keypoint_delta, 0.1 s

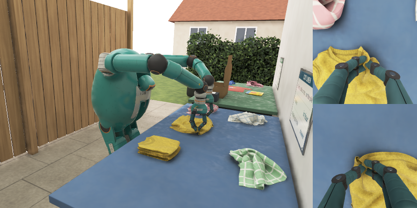R 251 432 1126, 1 100 0, -90 1 44, 0, tips 0 -7 146, 12 6 147, -12 6 147. L 347 426 1353, 2 100 1, 82 -1 -57, 0, tips 0 10 146, 12 -3 148, -12 -4 146. Base. Camera 1290, 1 26 97, 100 -4 0

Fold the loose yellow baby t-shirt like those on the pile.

R488461493504500498497500502t500526484i500481489m500480489 L496468499501501501500501500t500474486i500522488m500519490 B500500500
